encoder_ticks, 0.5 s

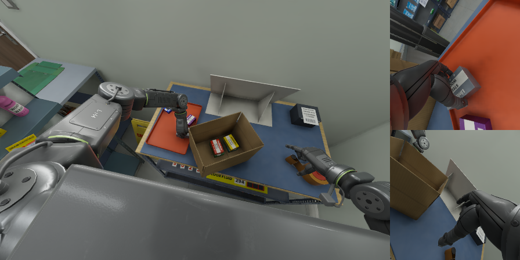R joints -52 45 37 143 63 -46 -9, 331 -302 1094, 23 11 -97, 88 41 26, 61, tips 12 -11 103, 13 89 103, 5 37 62, -8 34 55, -18 33 50. L joints 69 23 -113 58 117 -71 -155, 471 153 884, 16 -19 -97, 99 7 15, 37, tips 12 -5 105, 13 -73 105, 5 -36 62, -8 -34 55, -18 -33 50. Torso joints 905. Base. Head 12 60. Camera 118 12 1558, 49 10 -87, 20 -98 0
1460,2564,2464,3673,2768,1529,1945,61,12,-11,103,13,89,103,5,37,62,-8,34,55,-18,33,50,2832,2313,757,2711,3376,1245,289,37,12,-5,105,13,-73,105,5,-36,62,-8,-34,55,-18,-33,50,905,0,0,2048,2180,2731

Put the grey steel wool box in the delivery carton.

1459,2563,2466,3674,2769,1529,1944,61,13,-12,103,13,89,104,5,37,62,-8,34,55,-18,33,50,2943,2383,738,2883,3388,1238,409,19,13,-19,104,13,-59,105,5,-36,58,-8,-34,52,-18,-33,46,904,0,0,2048,2179,2730
